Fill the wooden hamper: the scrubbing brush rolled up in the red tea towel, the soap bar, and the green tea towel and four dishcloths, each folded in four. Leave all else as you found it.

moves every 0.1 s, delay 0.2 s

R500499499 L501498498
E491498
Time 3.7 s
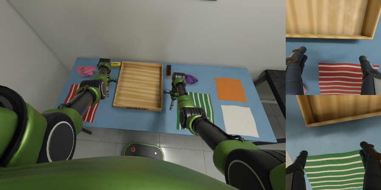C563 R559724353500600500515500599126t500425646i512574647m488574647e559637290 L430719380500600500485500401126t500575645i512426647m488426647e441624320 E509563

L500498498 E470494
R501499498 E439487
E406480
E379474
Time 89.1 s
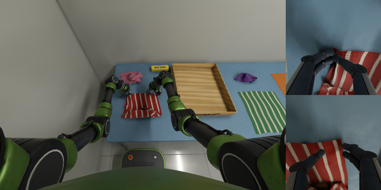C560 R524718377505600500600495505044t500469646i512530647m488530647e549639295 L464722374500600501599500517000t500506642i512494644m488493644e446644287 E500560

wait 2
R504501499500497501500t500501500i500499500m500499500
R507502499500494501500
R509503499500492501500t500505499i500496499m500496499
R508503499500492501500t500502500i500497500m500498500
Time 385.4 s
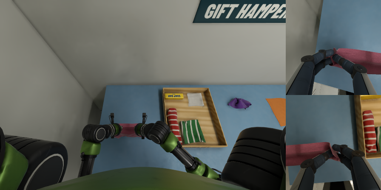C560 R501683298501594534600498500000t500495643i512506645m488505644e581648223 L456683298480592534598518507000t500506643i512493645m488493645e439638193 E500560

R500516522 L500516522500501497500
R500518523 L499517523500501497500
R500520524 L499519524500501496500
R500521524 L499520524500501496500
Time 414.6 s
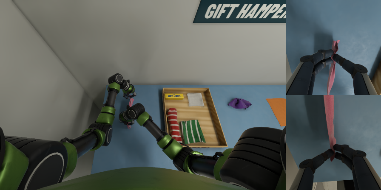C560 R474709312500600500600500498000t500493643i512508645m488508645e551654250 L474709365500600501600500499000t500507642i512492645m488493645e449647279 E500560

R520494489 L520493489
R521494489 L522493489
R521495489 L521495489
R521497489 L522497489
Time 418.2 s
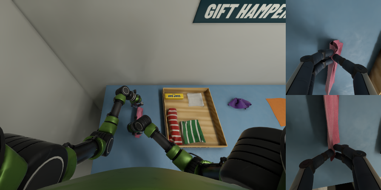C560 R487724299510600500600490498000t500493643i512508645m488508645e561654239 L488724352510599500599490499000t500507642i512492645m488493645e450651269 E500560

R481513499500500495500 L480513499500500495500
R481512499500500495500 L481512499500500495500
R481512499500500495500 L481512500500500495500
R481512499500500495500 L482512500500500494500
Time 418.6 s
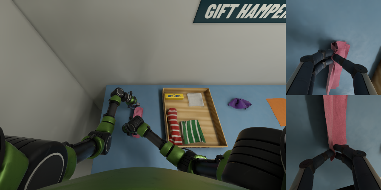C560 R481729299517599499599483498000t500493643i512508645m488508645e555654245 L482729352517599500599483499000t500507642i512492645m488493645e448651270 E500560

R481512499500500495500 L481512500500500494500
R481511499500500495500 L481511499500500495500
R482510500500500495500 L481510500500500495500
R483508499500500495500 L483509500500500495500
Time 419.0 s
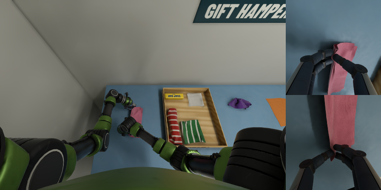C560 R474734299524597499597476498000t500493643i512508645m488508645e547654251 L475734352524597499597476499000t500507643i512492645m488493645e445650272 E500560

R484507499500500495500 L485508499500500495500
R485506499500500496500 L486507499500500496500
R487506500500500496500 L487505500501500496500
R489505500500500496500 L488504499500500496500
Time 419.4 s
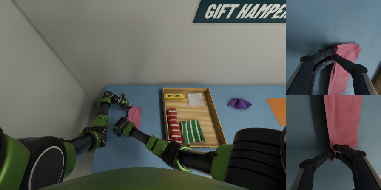C560 R468737299531595499595469498000t500493643i512508645m488508645e539652256 L469737352530595500595470499000t500507643i512492645m488494645e443649276 E500560

R490504499500500495500 L490503499500500496500
R491503499500500496500 L491503499500500496500
R494501499 L494502499500500497500
R498500499500500499500
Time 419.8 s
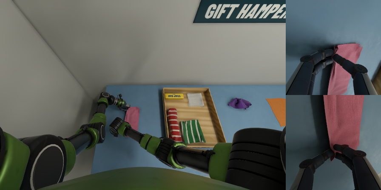C560 R464739299536593499593464498000t500493643i512508645m488508645e531650259 L465739352535593500593465499000t500507643i512492645m488494645e440647280 E500560

hold
hold
hold
L501499499
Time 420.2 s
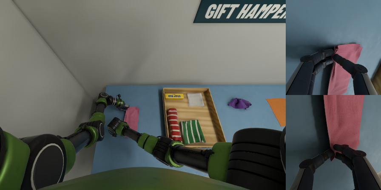C560 R463740299538593499593462498000t500493643i512508645m488508645e528648260 L464739352538593500593462499000t500507643i512492645m488494645e439646281 E500560

hold
hold
R501499499
hold
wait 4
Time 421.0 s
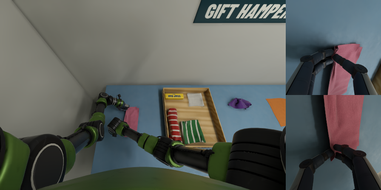C560 R463740299538593499593462498000t500493643i512508645m488508645e528648260 L463739352537593500593463499000t500507643i512492645m488494645e439646282 E500560

R501499499501500502500 L501499499500500502500t500495498i500504499
R500499499501500505500t500504498i500495498m500496498 L501499499500500505500t500496499m500504499
R500499499500500506500t500502499i500497499m500498499 L502498499500500506500t500499500i500501500m500501499
R500498499500500507500t500495502i500503501m500504501 L502497500501500506500t500505502i500496501m500495501
R501498499500500506500t500490502i500508501m500508501 L501498500501500506500t500510502i500492501m500491501
R501498499500500507500t500491502m500507501 L501498499500499507500t500509502i500493501
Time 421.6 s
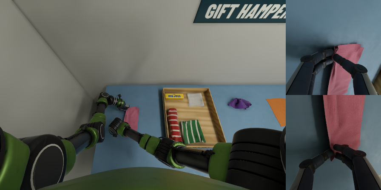C560 R462739299533594500594467498000t500493643i512508645m488508645e530649259 L464739352533594499594467499000t500507643i512492645m488493645e440647280 E500560

R501498499500500507500t500491502i500509501m500508501 L501498499500500507500t500509501i500492501m500491501
R501498499500500507500t500495501i500505501 L501497499500500507500t500505501i500495501m500495501
R501497499501500506500t500494500i500506500m500506500 L500497499501500506500t500506500i500494500m500493500
R501497499501500506500 L500497499500500506500i500496500m500496500
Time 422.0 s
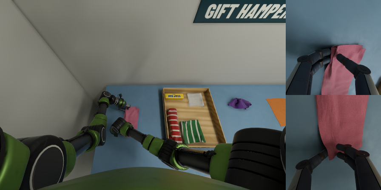C560 R462739299525597499597475498016t500483645i512516646m488516646e535651258 L463739352525597500597475499015t500517645i512484646m488484646e442648277 E500560

R501497500500500506500t500494500i500506500m500506500 L500496499500500506500t500506500i500494500m500494500
R502496499500500507500t500496500i500504500m500504500 L500495499500500507500t500504500i500496500m500496500
R502492499500500507500t500497500i500504500m500504500 L500493499500500507500t500503500i500496500m500497500
R502487499500500507500t500498500 L500489499500500507500t500502500m500498500
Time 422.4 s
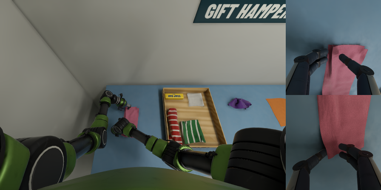C560 R462738299518598500598482498029t500476645i512522647m488522646e538652256 L463738352518598500598482499028t500523645i512478647m488478647e443649275 E500560

R502481499500500507500 L500483499501500507500
R503477499500500507500t500498500i500502500m500502500 L499479499501500508500m500499500
R503478499500500507500i500501500m500501500 L498477499500500508500m500499500
R503481499500499507500t500498500i500502500m500502500 L497477500500500507500
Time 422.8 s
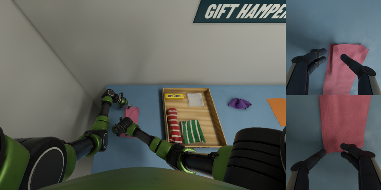C560 R462734299509600500600491498036t500473645i512526647m488526646e544653253 L462735352509600500600491499035t500527646i512475647m488475647e444650271 E500560

R504487500500495505500 L495479499501500505500
R504491501501490502500t500498500i500502500m500502500 L493481498503499502500t500501500i500499500m500499500
R504494502501486500500i500502500m500502500 L491482496504499500500
R505495503500485499500t500498500i500503500m500503500 L488483496504499500500
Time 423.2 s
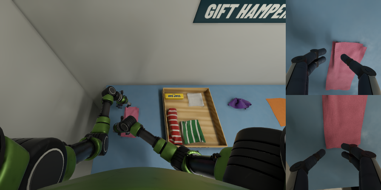C560 R463727300501600500600499500039t500471646i512528647m488528647e549654250 L461727352500600501600500499035t500527646i512474647m488474647e445651268 E500560

R507496505500485498500t500498500i500502500m500502500 L485483494504499500500
R508497506500485498500t500497500i500502500m500502500 L483483494503499500500i500499500
R509497508501484499500t500498500 L481484492503499500500
R510497510501484499500t500497500i500503500m500503500 L479484492504500500500
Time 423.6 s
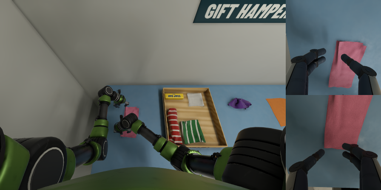C560 R465725301501600501598499518044t500469646i512530647m488530647e548654251 L457720351500600506600500500037t500528646i512474647m488473647e444652262 E500560

R511497511500485499500t500498500i500502500m500502500 L476485490504500500500
R513497512500485498500t500498500i500503500m500503500 L474485490504499500500t500501500m500499500
R513497512500485499500 L471485489504499500500
R514498513500485499500t500498500i500503500m500503500 L470486488504499500500
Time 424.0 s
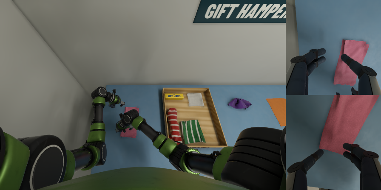C560 R468724305502600502593497537049t500466645i512532647m488532647e546653253 L449715349501599511600499501037t500528646i512473647m488473647e443653257 E500560

R515499515500485499500t500498500m500502500 L468486488504499500500
R515499514501486498500 L470488488503499500500
R511499510501490499500 L479491492
L490495495501500501500
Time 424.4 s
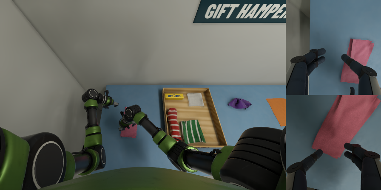C560 R473724310503600502584496554053t500464645i512535647m488535647e545653256 L438710345501599516600499502039t500529646i512473647m488473647e443654252 E500560

L498498498
hold
hold
R499501504500494500500
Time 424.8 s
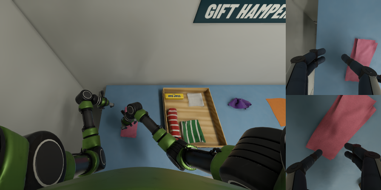C560 R476724312504600503579495561054t500464645i512535647m488535646e544652258 L432707343501598518600499502039t500529646i512473647m488473647e443654251 E500560

R498503510499489500500
R498505513499485500500
R498506513499484500500
R499506512500483500500
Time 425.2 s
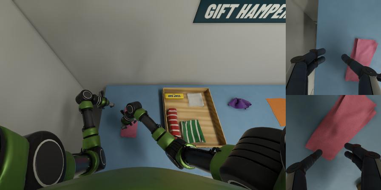C560 R475724314504600503575495566054t500464645i512535647m488535646e542652260 L432707343500598518600499502039t500529646i512473647m488473647e443654251 E500560

R499506512500484500500
R499507511499484501500
R499507510499484501500
R499507508499484500500
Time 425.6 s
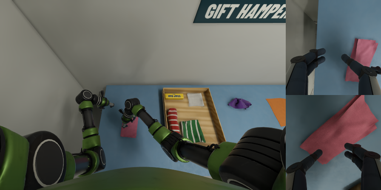C560 R475727319503600503560496580055t500464645i512535647m488535646e537650267 L432707343500598518600499502039t500529646i512473647m488473647e443654251 E500560

R499507508500484500500
R499508507500484500500
R499508506500484501500
R500508504499484500500
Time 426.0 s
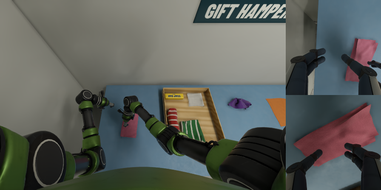C560 R474730323502600503542497591055t500464645i512535647m488535646e532646274 L432707343500598518600499502039t500529646i512473647m488473647e443654251 E500560

R500508503499484500500
R500508503499484500500
R501509501500484501500
R501509500500489500500
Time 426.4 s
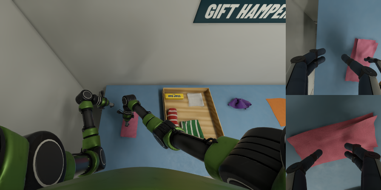C560 R473733325501600502523498597055t500464645i512535647m488535646e527643279 L432707343500598518600499502039t500529646i512473647m488473647e443654251 E500560

R501510499500495500500
R501510499
R501511499
R501511500
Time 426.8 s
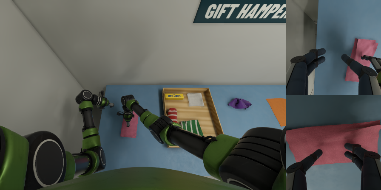C560 R473737325500600502508498600055t500464645i512535647m488535646e523639284 L432707343500598518600499502039t500529646i512473647m488473647e443654251 E500560

R501510500
R501507499
hold
hold
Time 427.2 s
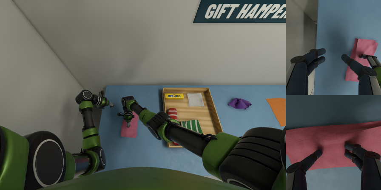C560 R473741325500600501508499600055t500464645i512535647m488535646e520636288 L432707343500598518600499502039t500529646i512473647m488473647e443654251 E500560

Rt500503500i500497500m500498500
Rt500508499i500493499m500494499
Rt500513498i500489499m500490499
Rt500512498i500490499m500490499
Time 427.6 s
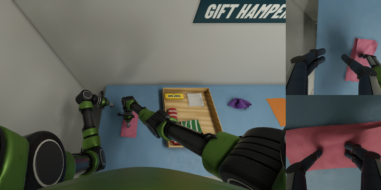C560 R473741326500600501508499600053t500464645i512535647m488535646e519635289 L432707343500598518600499502039t500529646i512473647m488473647e443654251 E500560

hold
Rt500503500i500496500m500495500
Rt500500501m500498500
Rm500499501
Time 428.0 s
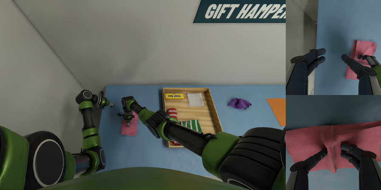C560 R473742326500600502508498600031t500477643i512525645m488525645e519635289 L432707343500598518600499502039t500529646i512473647m488473647e443654251 E500560

hold
Rt500497502i500502501m500502501
Rt500493502i500505501m500505501
Rt500491502i500507501m500507501
Rt500490501i500507501m500507501
Rt500491501i500506500m500506500
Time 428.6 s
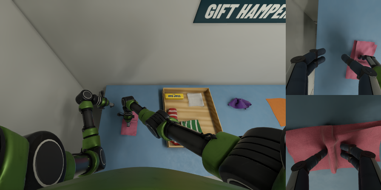C560 R473742326500600502508498600033t500475644i512526646m488526646e519635289 L432707343500598518600499502039t500529646i512473647m488473647e443654251 E500560

Rt500492501i500505500m500505500
Rt500493501m500505500
Rt500497501i500502501m500502501
Rt500506500i500495500m500495500
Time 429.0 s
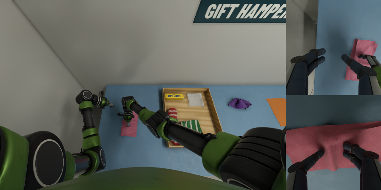C560 R473741326500600501508499600046t500468645i512532646m488532646e519635289 L432707343500598518600499502039t500529646i512473647m488473647e443654251 E500560

Rt500515497i500488498m500488498
Rt500523493i500482496m500482496
Rt500518494i500485496m500485496
Rt500508499i500492499m500492499
Rt500499502i500498501m500498501
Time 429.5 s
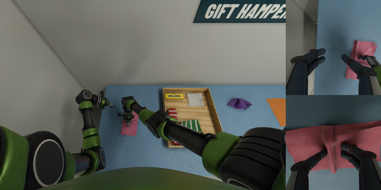C560 R473742326500600501508499600024t500481642i512522645m488522645e519635289 L432707343500598518600499502039t500529646i512473647m488473647e443654251 E500560

Rt500496503i500501502m500501502
Rt500494503i500504502m500504502
Rt500489503i500508502m500508502
Rt500486503i500511502m500511502
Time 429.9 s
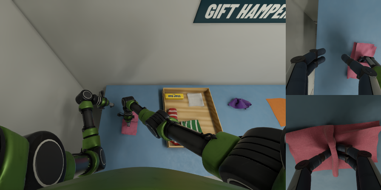C560 R473742325500600501508499600011t500487642i512515644m488515644e519635288 L432707343500598518600499502039t500529646i512473647m488473647e443654251 E500560

Rt500487503i500511502m500511502
Rt500489502i500509501m500509501
Rt500491502i500507501m500507501
Rt500492502m500505501
